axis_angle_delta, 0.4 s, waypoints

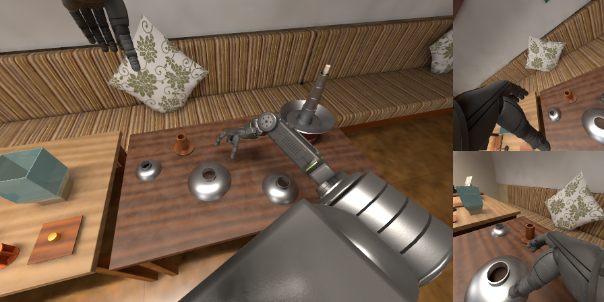R 478 -299 143, -8 62 -78, 99 13 0, 74, tips 13 -4 105, 20 83 105, 5 82 106, -8 34 55, -18 33 50. L 470 -92 544, 0 0 -100, -100 0 0, 81, tips 13 10 103, 18 -89 104, 3 -90 105, -11 -90 102, -24 -88 86. Camera 115 -47 668, 52 -37 -77, -58 -81 0

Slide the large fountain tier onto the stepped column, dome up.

right position: -0.1 7.6 -8.0; rotation: -0.33 -0.03 0.94 7.1; gripper: 7.4; thumb: 0.0 0.0 0.0; index: 0.0 -0.1 0.0; middle: 0.0 0.0 0.0; ring: 0.0 0.0 0.0; little: 0.0 0.0 0.0
left position: 0.0 0.0 0.0; rotation: -0.90 -0.42 -0.12 0.1
